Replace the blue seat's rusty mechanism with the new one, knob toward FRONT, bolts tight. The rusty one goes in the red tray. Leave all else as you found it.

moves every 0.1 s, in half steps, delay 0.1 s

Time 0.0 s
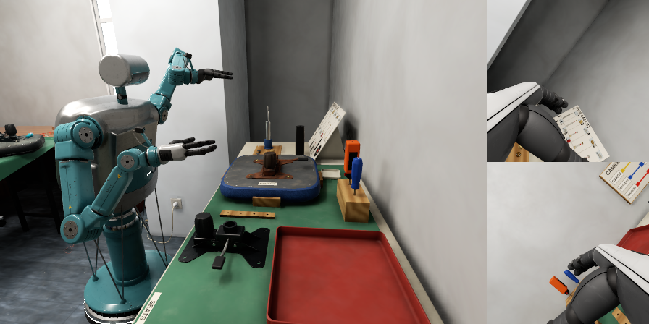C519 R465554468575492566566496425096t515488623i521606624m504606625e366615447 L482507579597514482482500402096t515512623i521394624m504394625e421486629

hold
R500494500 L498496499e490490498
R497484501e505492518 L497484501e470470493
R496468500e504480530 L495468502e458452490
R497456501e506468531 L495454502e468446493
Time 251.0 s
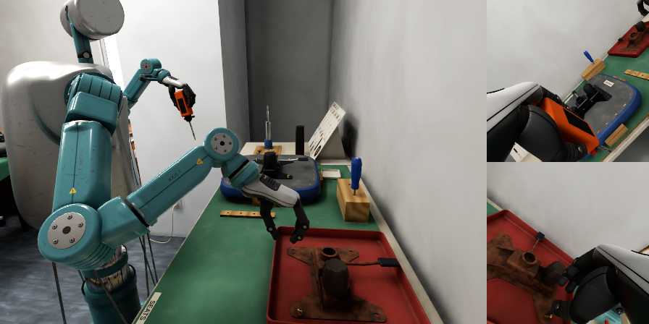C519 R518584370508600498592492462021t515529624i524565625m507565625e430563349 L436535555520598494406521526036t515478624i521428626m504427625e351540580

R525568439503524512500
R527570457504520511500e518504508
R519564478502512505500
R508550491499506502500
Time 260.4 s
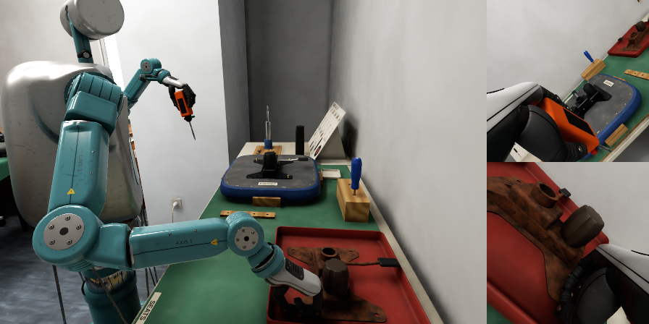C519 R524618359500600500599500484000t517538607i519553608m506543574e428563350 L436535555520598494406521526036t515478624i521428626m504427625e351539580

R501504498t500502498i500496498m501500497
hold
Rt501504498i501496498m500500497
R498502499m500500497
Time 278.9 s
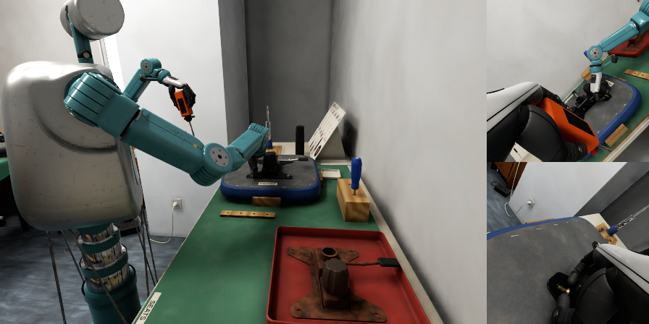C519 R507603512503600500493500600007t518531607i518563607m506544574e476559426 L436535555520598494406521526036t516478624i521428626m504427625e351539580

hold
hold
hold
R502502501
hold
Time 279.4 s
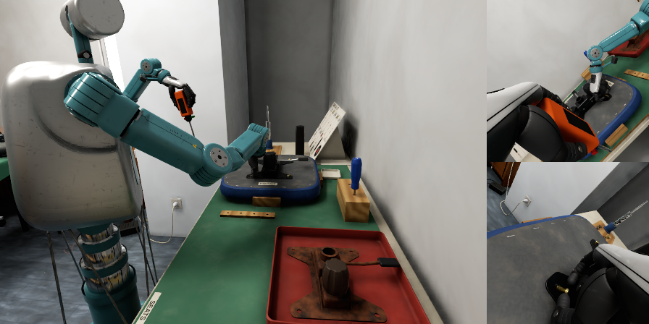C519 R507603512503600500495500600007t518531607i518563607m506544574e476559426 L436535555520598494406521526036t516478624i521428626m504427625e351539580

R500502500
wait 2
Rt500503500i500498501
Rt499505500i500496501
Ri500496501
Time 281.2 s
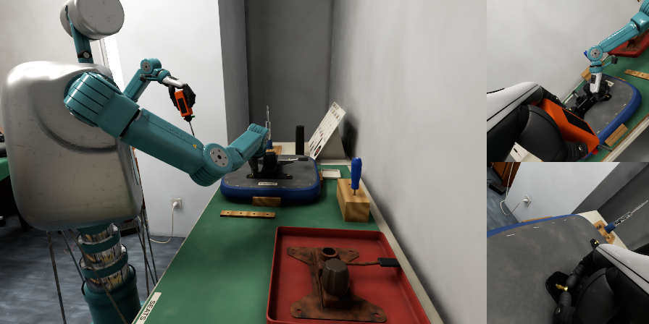C519 R507604513503600500494500600001t517534606i519557607m506544570e476559426 L436535555520598494406521526036t517478624i519428626m504427625e351539580

hold
Lt501470491
hold
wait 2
R500500500
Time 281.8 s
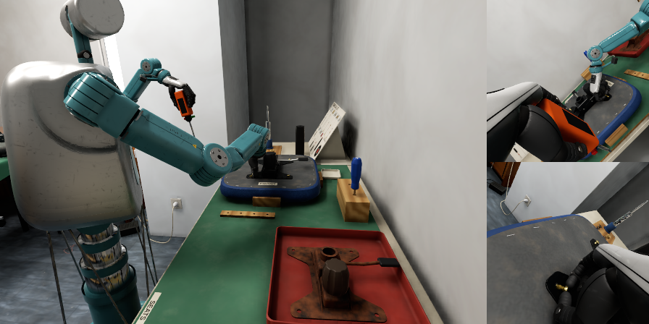C519 R507604513503600500494500600001t517534606i519557607m506544570e476559426 L436535555520598494406521526036t515479624i519428626m504427625e351539580

R498500499
hold
R497500501
hold
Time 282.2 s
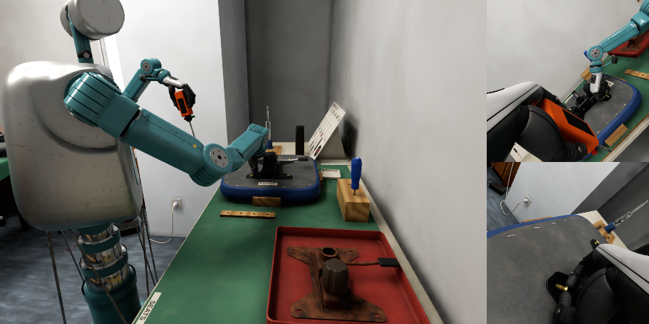C519 R507604512503600500495500600001t517534606i519557607m506544570e476560426 L436535555520598494406521526036t515479624i519428626m504427625e351539580

hold
hold
Rt500501500
Rt501500500i500499500 Lt502470490i501523493
Rt500499500i500501500
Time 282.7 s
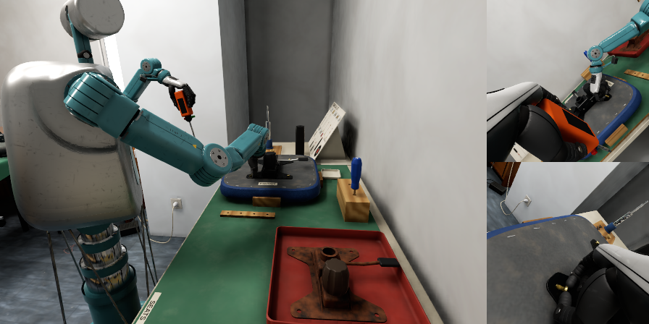C519 R507604513503600500494500600001t517534606i519557607m506544570e476560426 L436535555520598494406521526036t515479624i519428626m504427625e351539580

Rt500498501i500502500
Rt500497501i500503500
Rt500498500
hold
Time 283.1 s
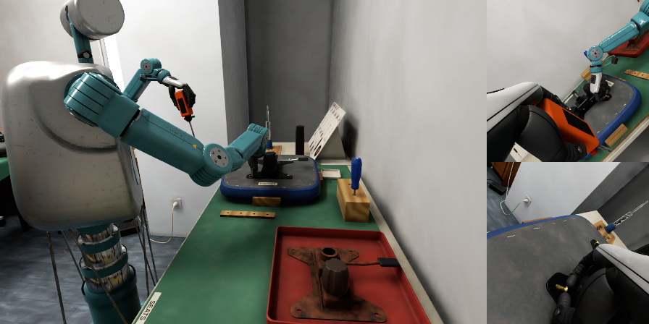C519 R507604513503600500494500600004t517532607i519559607m506544570e476560426 L436535555520598494406521526036t515478624i520428626m505427625e351539580

Rt500499499
hold
Rt500501500
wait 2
R498500499
hold
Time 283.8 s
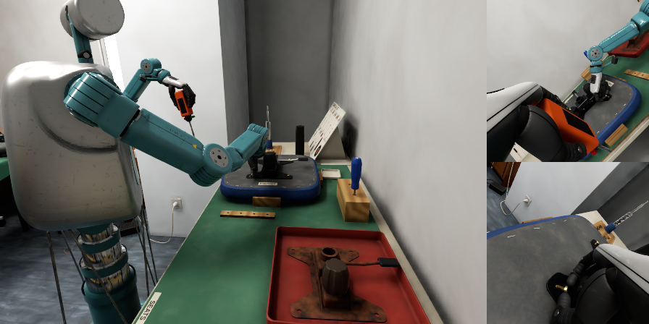C519 R506604513503600500494500600004t517532606i519560607m506544570e476560426 L436535555520598494406521526036t514478624i520428626m505427625e351539580

R496500498i500502500m500500501
Ri499502500m500500502
Rm500500503
Rm500500503 Lt503470490i500523493m500507498
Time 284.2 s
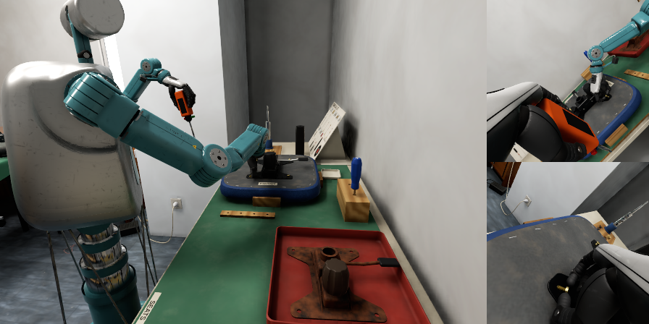C519 R506604512503600500494500600005t517532606i518562607m506544571e475560425 L436535555520598494406521526036t514478624i520428626m505427625e351539580

hold
Rt500505500i500496500m500500502
hold
Ri500496500
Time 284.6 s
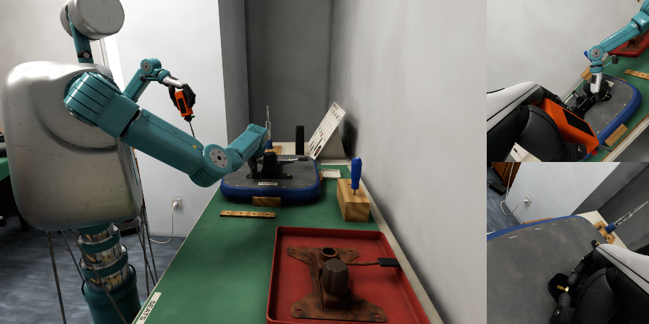C519 R506604512503600500494500600002t517535606i518560607m506543574e475560425 L436535555520598494406521526036t514478624i521428626m505427625e351539580

Rt500499500i500500501
Rt500498499i500499499m500500499
Rm500500497
Rt500501499i500498499
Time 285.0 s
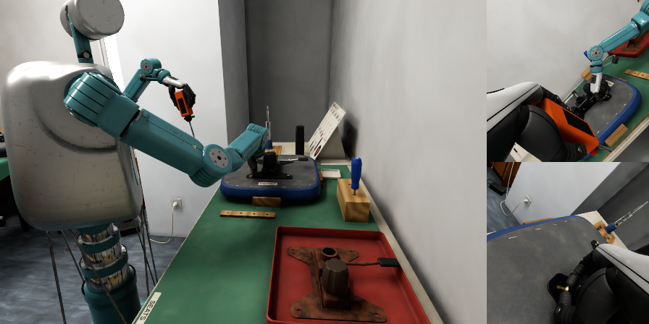C519 R506603512503600500494500600001t517534606i518559607m507543574e475560425 L436535555520598494406521526036t514478624i521428626m505427625e351539580

Rm500500497 Lt504470491
hold
Rm500500498
hold
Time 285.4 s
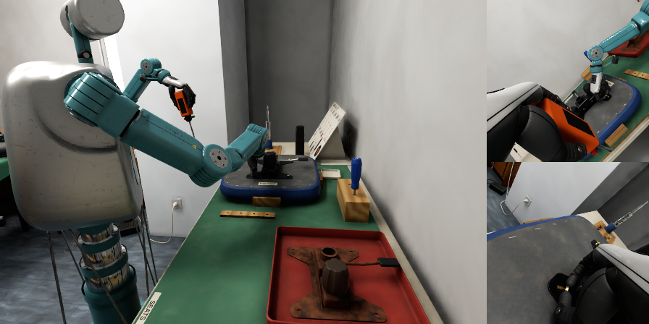C519 R506604512503600500494500600001t517535606i518558607m507543570e475560425 L436535555520598494406521526036t515478624i521428626m505427625e351539580

Ri500499500
hold
hold
hold
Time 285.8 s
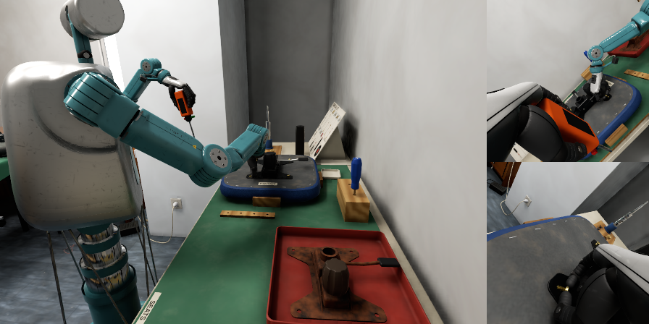C519 R506604512503600500494500600001t517535606i518558607m507543569e475560425 L436535555520598494406521526036t515478624i521428626m505427625e351539580

hold
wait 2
Ri500498499
Rm500500499
hold
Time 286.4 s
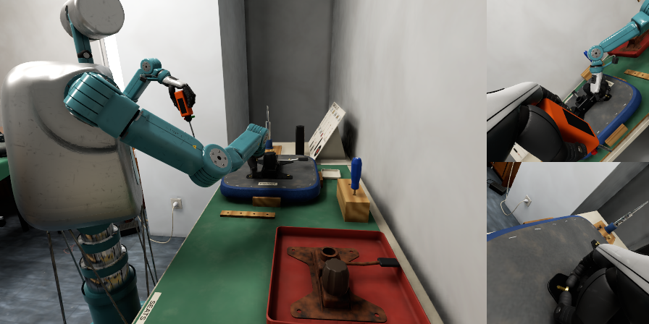C519 R506604512503600500494500600000t517535606i519557607m507543569e475560425 L436535555520598494406521526036t515478624i521428626m505427625e351539580

Rt500502500
R500498500500500491500 Lt505470490
R500496500502500481500
R498496499502500477500
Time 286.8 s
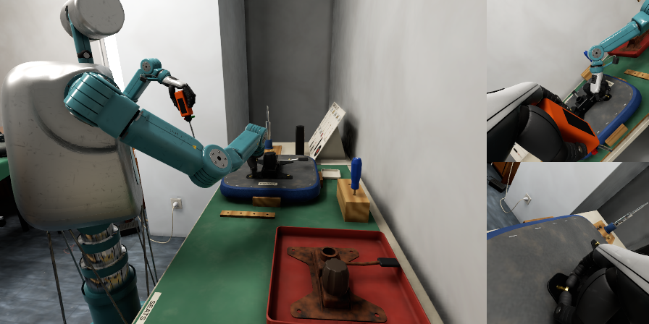C519 R506603513510600501494500600000t517535606i519557607m507543568e475561424 L436535555520598494406521526036t516479624i521428626m505427625e351539580

R498498499502500477500
R498498499502500477500
R496500500502500477500
R496498498501500474500
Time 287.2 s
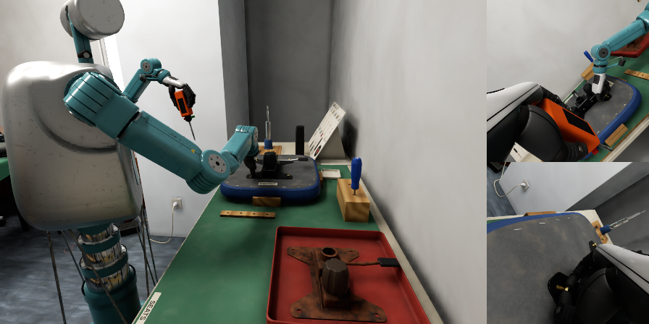C519 R506603512529596502495500600000t517535606i519557607m507543568e474563421 L436535555520598494406521526036t516478624i521428626m505427625e351539580

R496498498501500474500
R496500500502500477500
R497500501502500477500
R496500498502500477500
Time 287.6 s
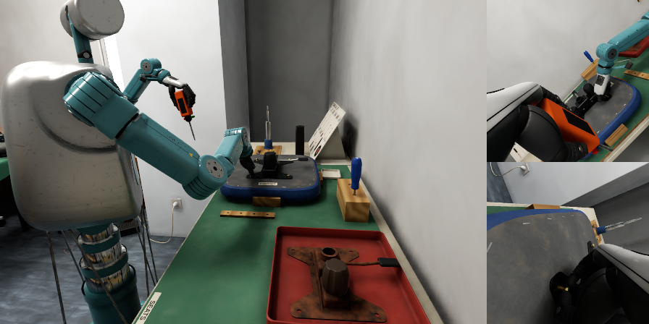C519 R506602512544590502495500600000t517535606i519557607m507543568e472566418 L436535555520598494406521526036t516478624i521428626m505427625e351539580

R496500498502500477500
R496500498502500477500 Lt502470490
R496502500500500476500
R496502498501500478500
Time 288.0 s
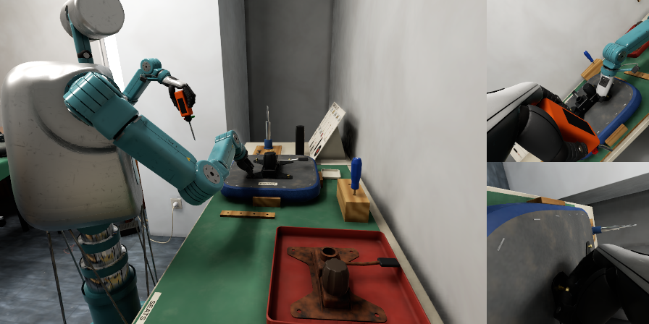C519 R506602512558581503495500600000t517535606i519557607m507543568e469569417 L436535555520598494406521526036t516478624i521428626m505427625e351539580

R496502500500500480500
R496500498499500487500
R496500500501500492500
R494502499
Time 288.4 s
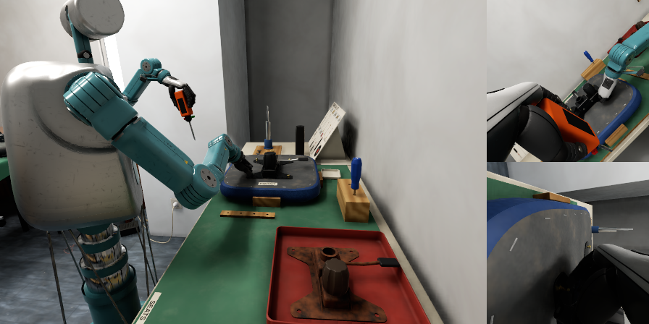C519 R506602512566575504495500600000t517535606i519557607m507543568e467571416 L436535555520598494406521526036t516478624i521428626m505427625e351539580

Rt501502499i500499500
R496500498
hold
R500500500i500498499
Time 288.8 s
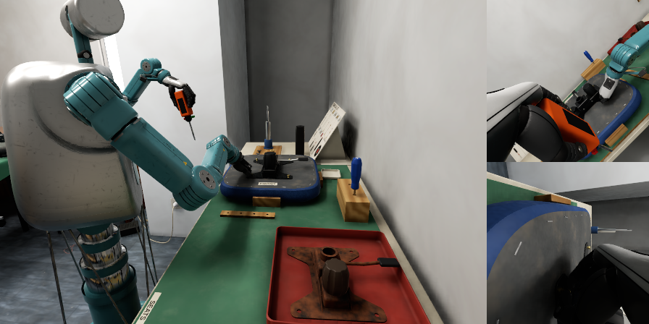C519 R505602512567574504495500600000t518536606i518557608m507543568e467571415 L436535555520598494406521526036t516478624i521428626m505427625e351539580

hold
hold
Rt500501500i500499500
Rt500499500i500501500
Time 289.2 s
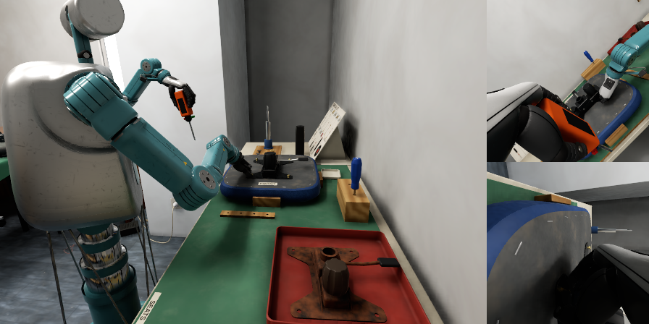C519 R505602512567574504495500600000t518536606i518557608m507543568e467571416 L436535555520598494406521526036t516478624i521428626m505427625e351539580

Rt500498500i500502500
Rt500497501i500503500
Rt500497500i499504500m500500502
Rm500500504
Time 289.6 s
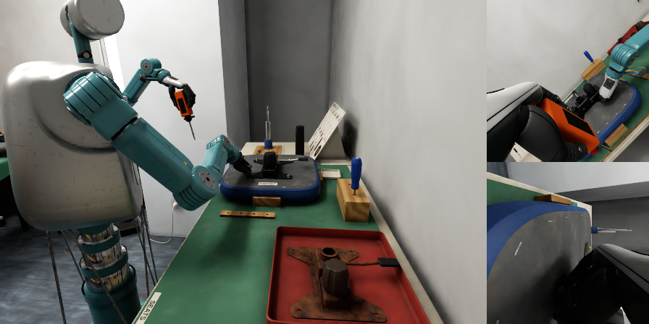C519 R505602512567574504495500600004t518533606i518561608m507543570e467571416 L436535555520598494406521526036t516478624i521428626m505427625e351539580

Rm500500504
Rt500499500i500501500
Rm500500502
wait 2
R500496500499500502500
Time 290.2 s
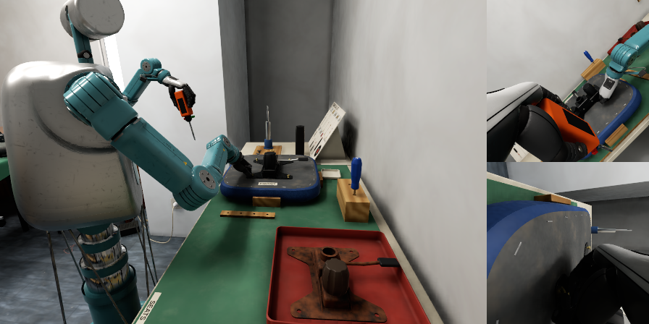C519 R505602512567574504495500600006t517532606i518563608m507543574e467571416 L436535555520598494406521526036t516478624i521428626m505427625e351539580

R500492500499500506500
R503492499498500519500
R506496501498500530500
R506498501497500536500
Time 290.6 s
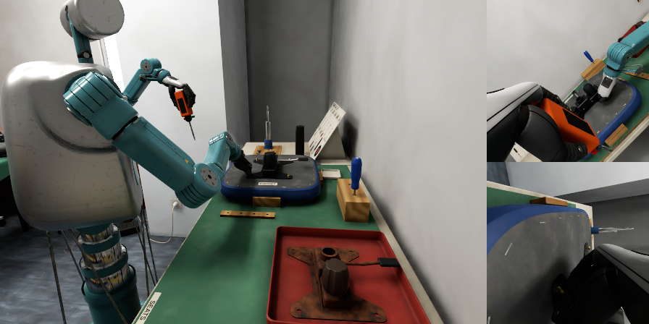C519 R505601512557582503495500600006t517532606i518563608m507543574e469569417 L436535555520598494406521526036t516478624i521428626m505427625e351539580

R506498501498500539500
R506500501498500539500
R506502501499500537500
R506502501499500537500
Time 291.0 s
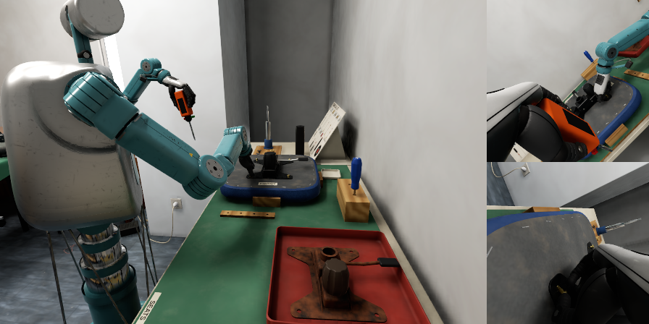C519 R506602512533594502494500600006t517532606i518563608m507543574e473564420 L436535555520598494406521526036t516478624i521428626m505427625e351539580

R506500501499500537500
R506502501497500536500
R506502501498500534500
R502502501499500522500
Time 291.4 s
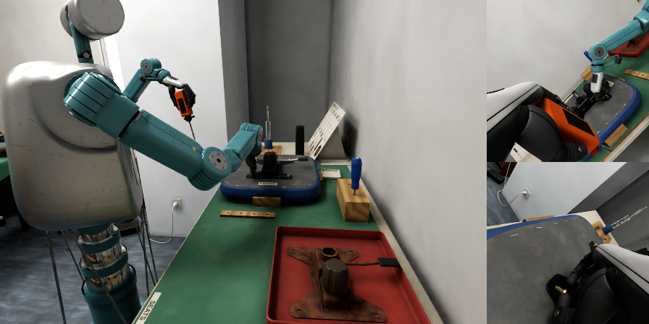C519 R506602512507600500494500600006t517532606i518563608m507543574e476560425 L436535555520598494406521526036t516478624i521428626m505427625e351539580

R500500500500500509500
hold
hold
R502502501500504500500
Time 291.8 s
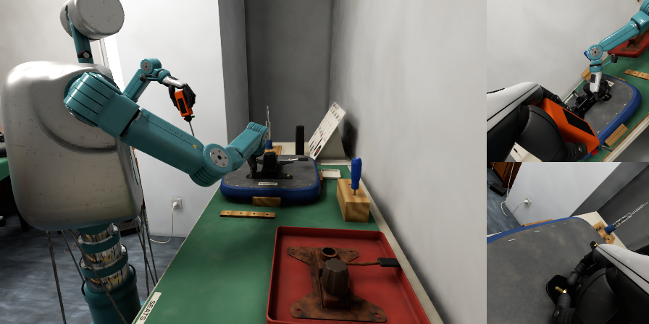C519 R506602512503600500494500600006t517532606i518563608m507543574e476560425 L436535555520598494406521526036t516478624i521428626m505427625e351539580

R503506499500508500500
R501508498499510502500
R500506500499510502500
R500504500
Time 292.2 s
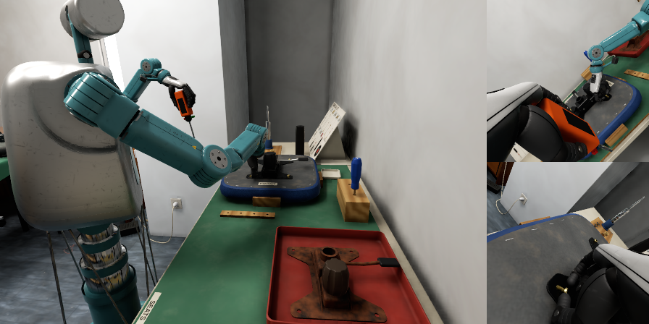C519 R506603513502600500501500600006t517532606i518562608m507543574e475560425 L436535555520598494406521526036t516478624i521428626m505427625e351539580

hold
hold
hold
R498500499
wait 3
Rt500505500i500495500
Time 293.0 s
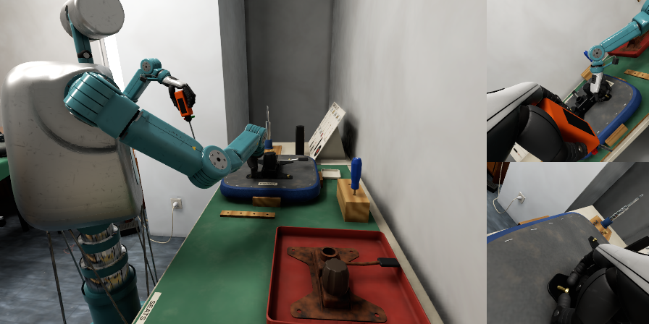C519 R506603512502600500501500600006t517532606i518562608m507543574e475561425 L436535555520598494406521526036t516478624i521428626m505427625e351539580

hold
Ri501495500
Ri501495500
R500500500t500498499i500499499
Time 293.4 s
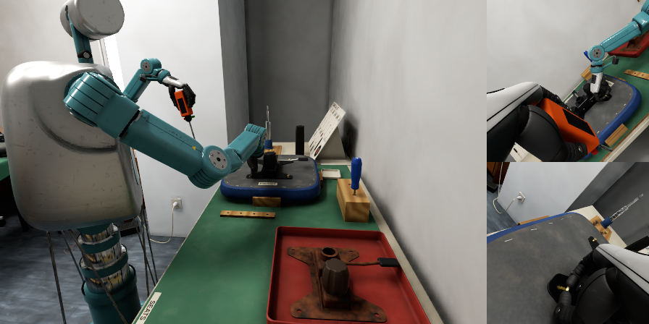C519 R506603512502600500501500600000t517535607i519557608m507543574e475561425 L436535555520598494406521526036t516478624i521428626m505427625e351539580

Rt500500498i500499498m500500497
hold
Rt501503499i501498499m500500497
Ri500498500m500500497
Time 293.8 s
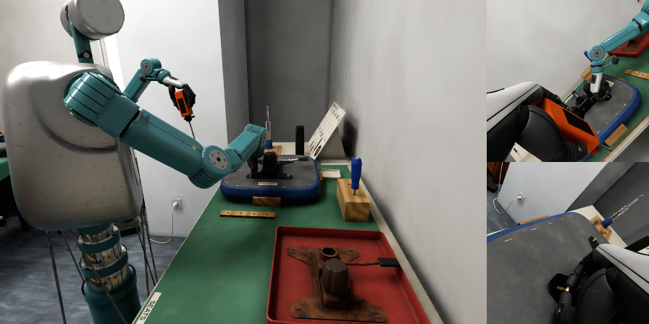C519 R506603512502600500501500600000t517535605i519557607m507543571e475561425 L436535555520598494406521526036t516478624i521428626m505427625e351539580

Rm500500497
Ri500498500m500500497
Rm500501498
Ri500497499
hold
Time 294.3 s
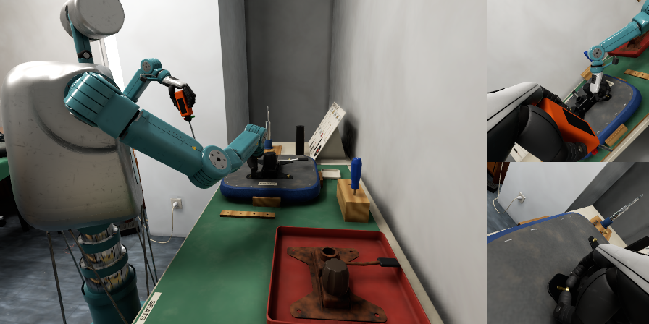C519 R506603512502600500501500600000t518536605i519557608m507544567e475561425 L436535555520598494406521526036t516478624i521428626m505427625e351539580

hold
hold
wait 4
R500500500499500493500
R500498500500500485500
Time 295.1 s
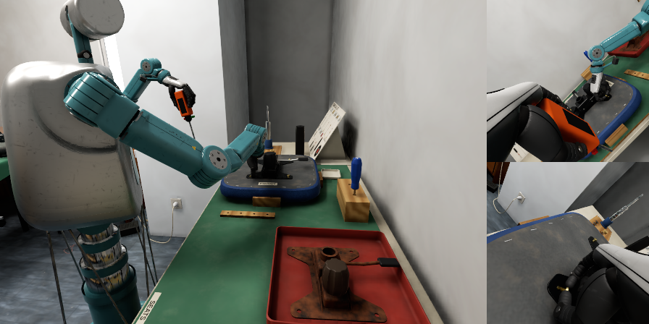C519 R506603512503600500501500600000t518535605i519556608m507544567e475561425 L436535555520598494406521526036t516478624i521428626m505427625e351539580

R498496499501500478500
R498496499501500474500
R496496500498500469500
R496498500499500467500 Lm499507497
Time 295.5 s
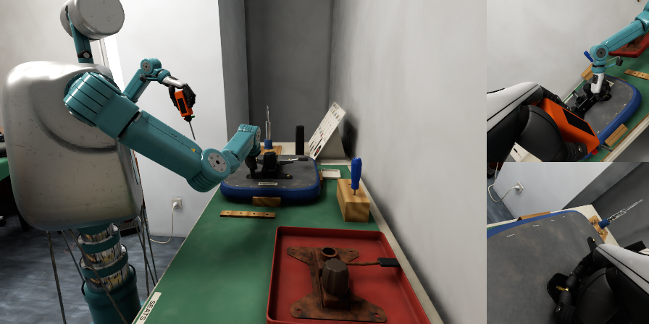C519 R506603512519598500501500600000t518535606i519556608m507544567e474563422 L436535555520598494406521526036t516478624i521428626m505427625e351539580

R496498500499500467500
R496498498499500467500
R496496500499500467500
R496498500499500467500
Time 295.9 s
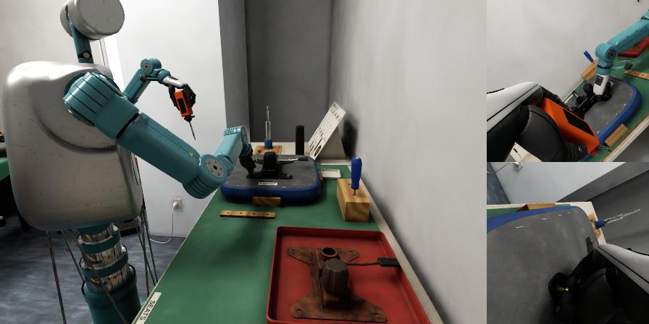C519 R506602512542591499502500600000t518535606i519556608m507544567e471566419 L436535555520598494406521526036t516479624i521428626m504427625e351539580

R496500500499500467500
R496500500499500467500
R493500501499500467500
R494498499499500467500
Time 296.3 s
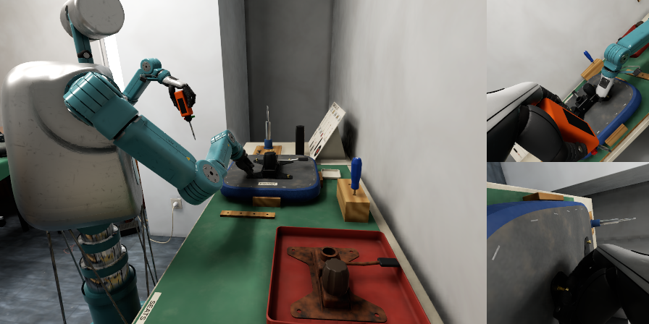C519 R506601512563578499502500600000t518535606i519556608m507544567e468570418 L436535555520598494406521526036t516479624i521428626m504427625e351539580

R494500499499500467500
R496500500500500470500
R497500501500500476500
R498500499498500484500
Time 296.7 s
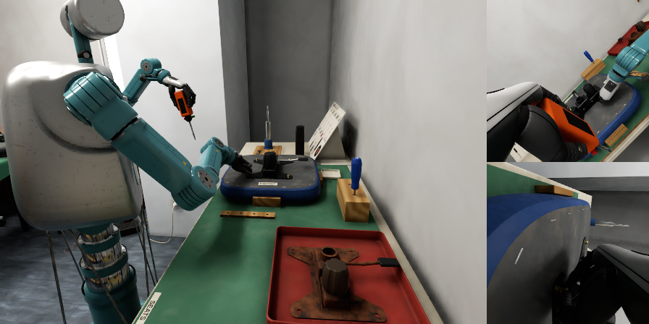C519 R506600513579562499502500600000t518535606i519556608m507544567e464573417 L436535555520598494406521526036t516479624i521428626m504427625e351539580

R498502499500500491500
hold
hold
Lt502470490
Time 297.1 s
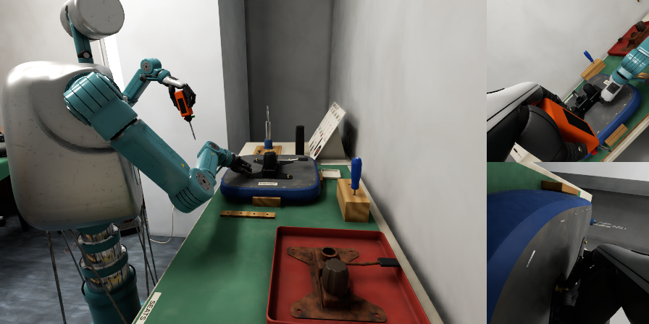C519 R506600513582557499502500600000t518535606i519556608m507544567e463573417 L436535555520598494406521526036t516479624i521428626m504427625e351539580

hold
hold
R500500500
R500502500
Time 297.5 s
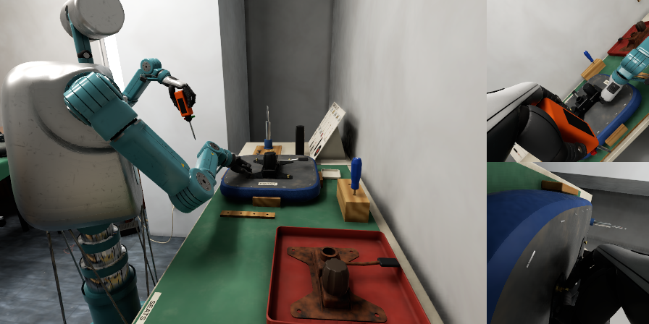C519 R506600513582557499502500600000t518535606i519556608m507544567e463573417 L436535555520598494406521526036t515478624i521428626m504427625e351539580

hold
R498502499
hold
hold
R500500500
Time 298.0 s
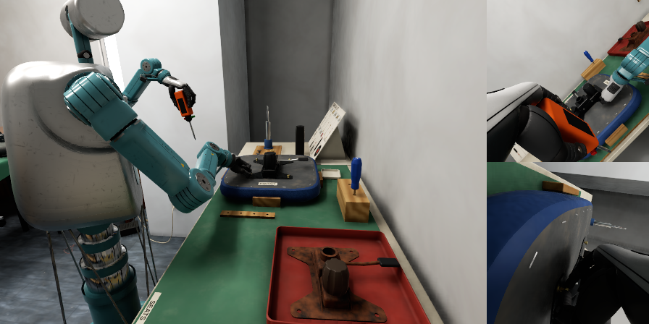C519 R506601513582557499502500600000t518535606i519556608m507544567e463573417 L436535555520598494406521526036t515478624i521428626m504427625e351539580

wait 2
R500500500
R500502500
hold
R500502500
R500502500
hold
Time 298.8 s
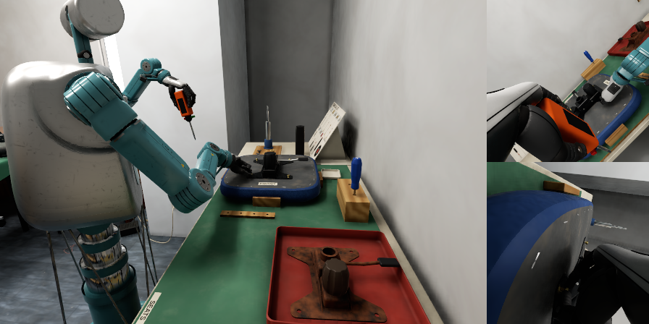C519 R506601513582557499502500600000t518535606i519556608m507544567e463574417 L436535555520598494406521526036t515478624i521428626m504427625e351539580

hold
hold
R498500499
hold
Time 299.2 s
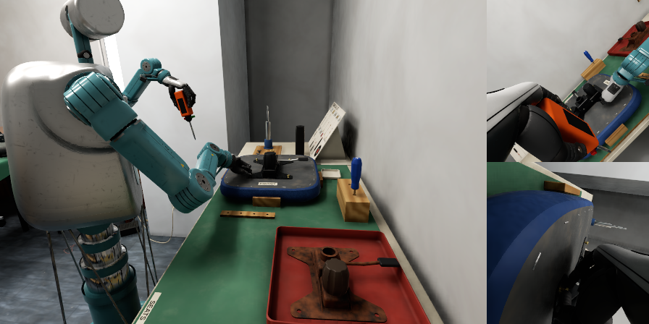C519 R505602512582557499502500600000t518535606i519556607m507544567e463574417 L436535555520598494406521526036t515478624i521428626m504427625e351539580

R498502499t499502500
hold
hold
Ri501497499
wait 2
Rt500501499i500499499
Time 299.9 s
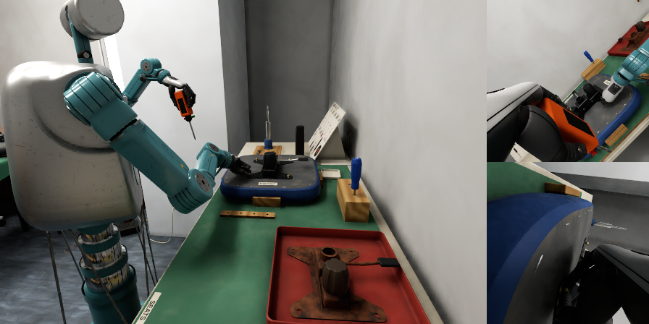C519 R505602512582557499502500600001t517534606i519556607m507544567e463574417 L436535555520598494406521526036t515478624i521428626m504427625e351539580

Rt500500499i499500500
Rt500499500i499501500
Rt500498500i500502500
Rt500497501i500503500
Rt500496501i500503500
Rt500495500i499505500
hold
